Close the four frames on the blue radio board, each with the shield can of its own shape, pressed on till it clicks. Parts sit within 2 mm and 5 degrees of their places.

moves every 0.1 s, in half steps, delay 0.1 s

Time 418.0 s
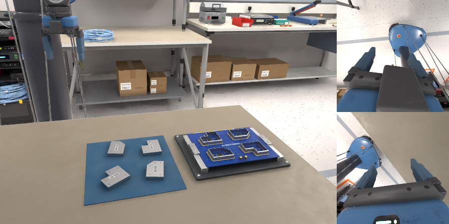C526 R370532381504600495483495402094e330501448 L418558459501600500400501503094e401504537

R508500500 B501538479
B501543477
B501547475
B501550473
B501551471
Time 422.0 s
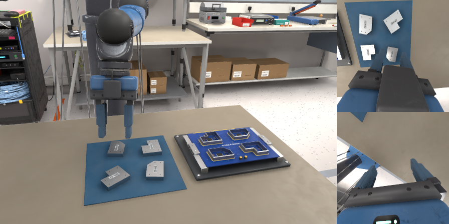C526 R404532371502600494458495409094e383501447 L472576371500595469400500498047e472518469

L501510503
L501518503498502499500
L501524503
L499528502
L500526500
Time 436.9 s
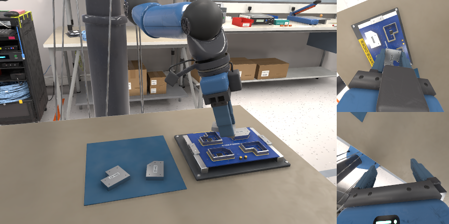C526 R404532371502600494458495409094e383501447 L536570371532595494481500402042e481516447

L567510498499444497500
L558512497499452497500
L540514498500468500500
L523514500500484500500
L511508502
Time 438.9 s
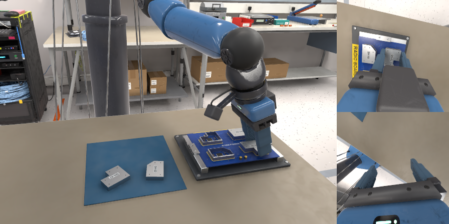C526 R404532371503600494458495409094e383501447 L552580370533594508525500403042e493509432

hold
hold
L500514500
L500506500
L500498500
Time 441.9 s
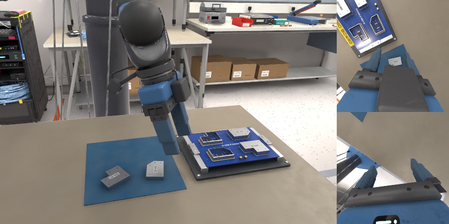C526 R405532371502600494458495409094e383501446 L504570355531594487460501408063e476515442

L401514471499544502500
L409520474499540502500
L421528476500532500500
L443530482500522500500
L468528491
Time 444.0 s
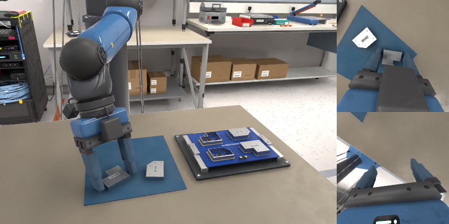C526 R404532371502600494458495409094e383501447 L477586347523594476428500431063e470514439

hold
hold
hold
hold
L500496500
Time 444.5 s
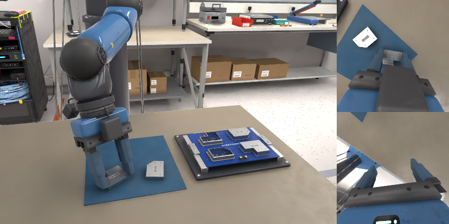C526 R404532371502600494458495409094e383501447 L477586347523594476428500430050e470514439

L503480502
L510464506500502500500
L527454516500504500500
L545448527500508500500
L560456536500514500500
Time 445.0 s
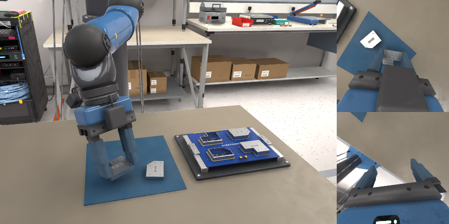C526 R404533370502600494458495409094e383501447 L480579349523594476427500431050e471515442

L573466541500520500500
L578476544500524500500
L580484545501526498500
L579492547501526498500
L579496547500526500500
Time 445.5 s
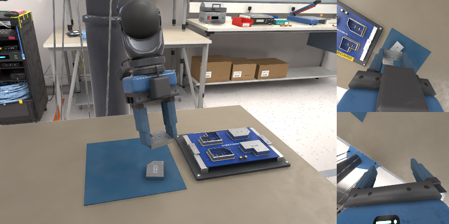C526 R405532371502600494458495409094e383501447 L500570360517594472415500447050e474517455

L579502547500526500500
L577506546501526498500
L570512542501524498500
L560516536501518498500
L542516523501510498500
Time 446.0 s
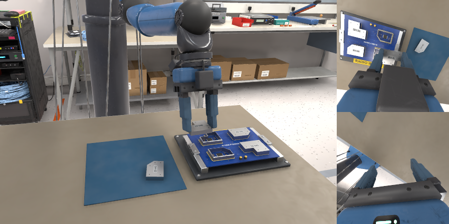C526 R404532371502600494458495409094e383501447 L521571373509594469405499470050e475518461

L522516513500504500500
L509510505500502500500
hold
hold
hold
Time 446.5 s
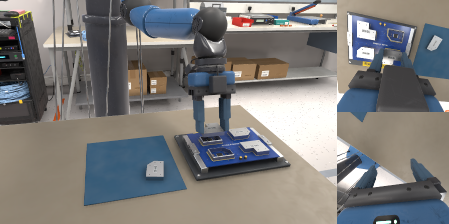C526 R404533371502600494458495409094e383501447 L527574377508595468403500475050e476518460

hold
hold
L501506503
L501514503
L500514500498500499500
L500510500
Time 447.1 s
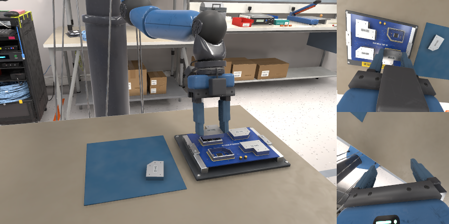C526 R404532371502600494458495409094e383501447 L527576377508594468403500475050e476518460

L499510502
L500510500
L500510500
L500512500
L500514500
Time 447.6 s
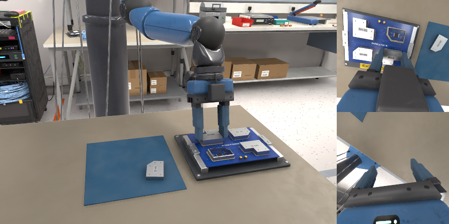C526 R404532371502600494458495409094e383501447 L527579377508594468403500475050e475518461

L500514500
L500520500
L501524498
hold
hold
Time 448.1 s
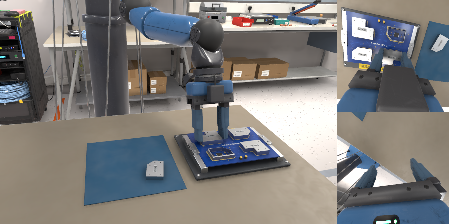C526 R404532371503600494458495409094e383501447 L527580377509594467403500475050e476517460

L500514500
L500506500
L499498502
L501494503
L499496502
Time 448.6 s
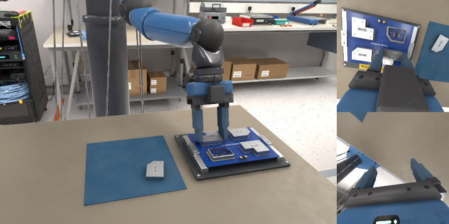C526 R405533370502600494458495409094e383501447 L527580377508594467403500475050e475518461

L500498500
hold
hold
hold
L500500500502500501510
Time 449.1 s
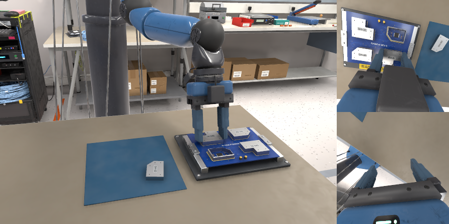C526 R404532371502600494458495409094e383501447 L527580377508594467403500475050e475518461

L500500500502500501507
hold
hold
hold
hold
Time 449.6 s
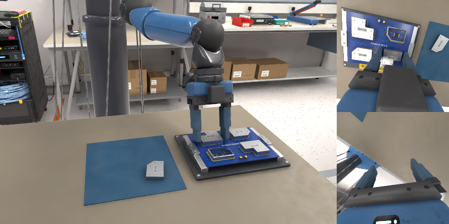C526 R404532371502600494458495409094e383501447 L527580377508594468403500475057e475518461

L499496502
L494482499
L486466492
L468460476500506500500
L448462462500510500500
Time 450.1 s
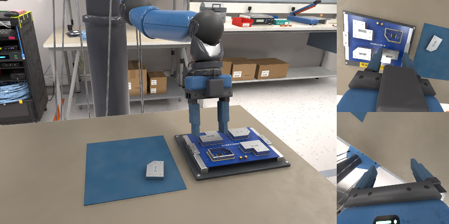C526 R404532371502600494458495409094e383501447 L525575375508594468403500475057e475518461

L435472449498514499500
L424486443498518499500
L421500441500518500500
L423512442499518502500
L435526452499516502500
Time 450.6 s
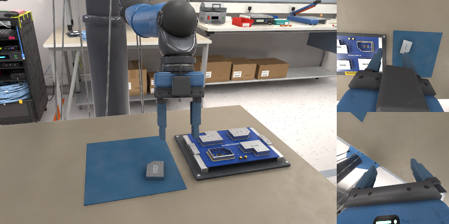C526 R404532371502600494458495409094e383501447 L505571360504594467400501490057e476517456

L450536463499512502500
L469534477499508502500
L487526490
L496516500
hold
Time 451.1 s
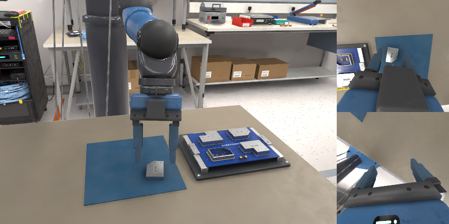C526 R404533370502600494458495409094e383501447 L495579353500594466400500498057e476516450

hold
hold
L500510500
L500518500
L502522501
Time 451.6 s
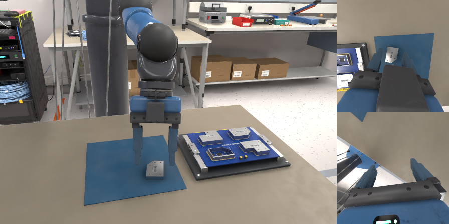C526 R404532371502600494458495409094e383501447 L495581353500594466400500498057e476516450

L502522501
L500516500498500499500
L500510500
L500506500
hold
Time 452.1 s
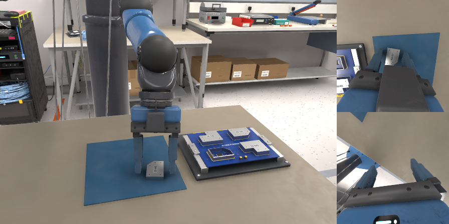C526 R404532371502600494458495409094e383501447 L495585353501594466400500498057e476516450

hold
hold
L500498500500500500464
hold
hold
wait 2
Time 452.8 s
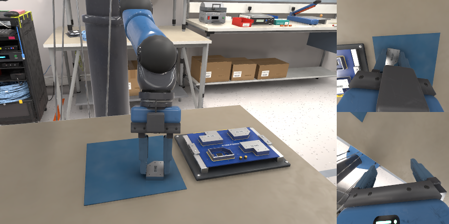C526 R404532371502600494458495409094e383501447 L495585353501594465400500498034e476516450

hold
L502490501
L503474502
L513456505500508500500
L528444507500522500500
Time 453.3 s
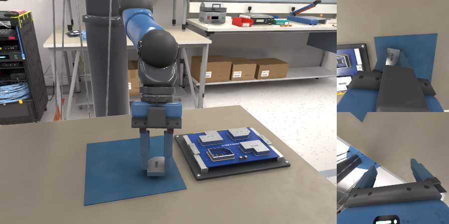C526 R404533371502600494458495409094e383501447 L496582353500594465400500499034e476516450

L539448512502538501500
L547460514502552501500
L550474514500560500500
L548484513500562500500
L547490514501562498500
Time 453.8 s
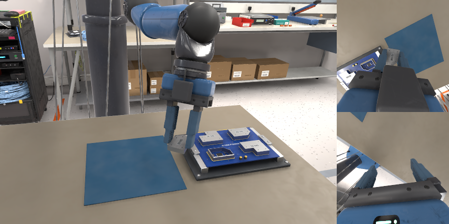C526 R404532371502600494458495409094e383501447 L508570357485594469410500543034e480516448

L546494516501562498500
L546500516500564500500
L548504517500564500500
L546508516500558500500
L542512516501552498500
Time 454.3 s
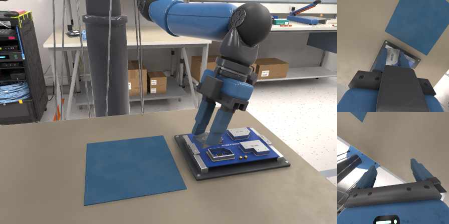C526 R404532371502600494458495409094e383501447 L521570361470594483450500587034e491511437

L532514512501540498500
L523516509500524500500
L513514505498512499500
hold
hold
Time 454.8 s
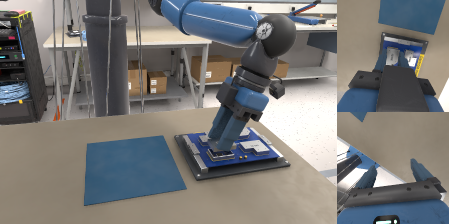C526 R405533371502600494458495409094e383501447 L528574364466594491475500597034e499507431

hold
hold
L501500498
hold
L500506500
L500512500
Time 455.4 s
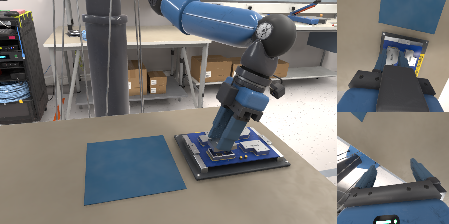C526 R404533371502600494458495409094e383501447 L528574364467594491475500597034e499507431

L501514498
L500512500
L500510500
L500510500
L500510500
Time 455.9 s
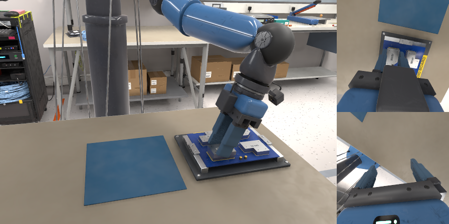C526 R404532371502600494458495409094e383501447 L528578363467594491475500597034e499506430

L500514500500500500500
L500520500
L498520499
L498518499
L498522499
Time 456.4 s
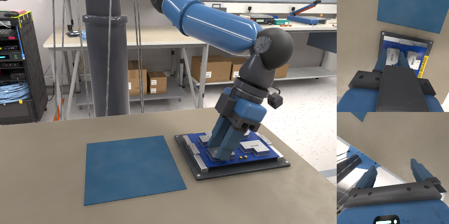C526 R404532371502600494458495409094e383501447 L528580364466594491475500597034e500506429

hold
hold
L500514500
L500506500
L500500500
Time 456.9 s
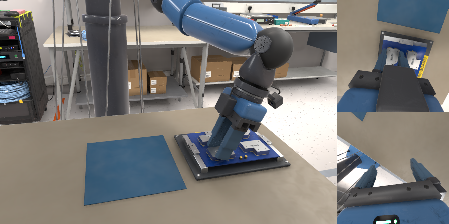C526 R404532371502600494458495409094e383501447 L528580364466594491475500597034e500505429

L501494498
L501496498
L501498498
L501500498
hold
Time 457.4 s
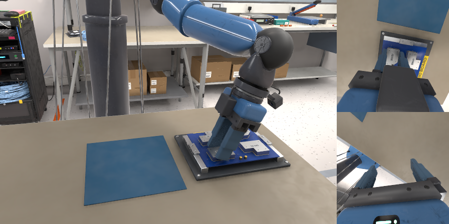C526 R404532371502600494458495409094e383501446 L528580364466594491475500597034e500506430

hold
L501500498500500500513
hold
hold
hold
L499492502
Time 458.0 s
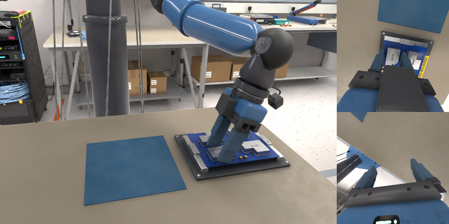C526 R404532371502600494458495409094e383501447 L528580363466594491475500597047e500506430

L500476500
L502460497
L504446493
L508436486
L512430479
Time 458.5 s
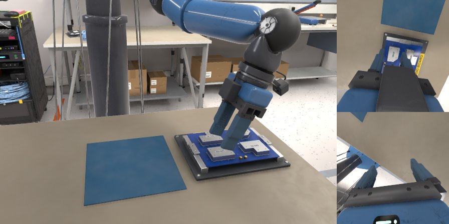C526 R404532371502600494458495409094e383501447 L529570362467594491475500597047e499506430

L514434476
L512440477
L509454482
L507466488
L503480495
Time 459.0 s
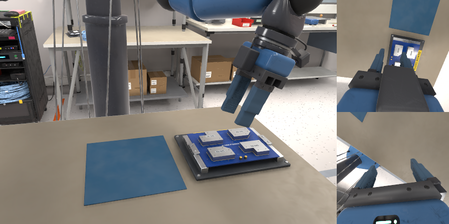C526 R404533371502600494458495409094e383501447 L532554356466594491475500597047e503502425

L501492498
hold
hold
hold
hold
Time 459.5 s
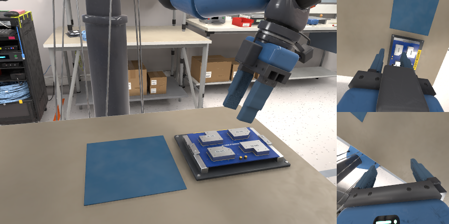C526 R404532371502600494458495409094e383501447 L532552356466594491475500597047e503502424

hold
hold
hold
hold
hold
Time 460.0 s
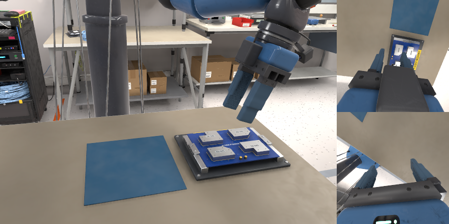C526 R404532371502600494458495409094e383501447 L532553356466594491475500597047e503502424

done
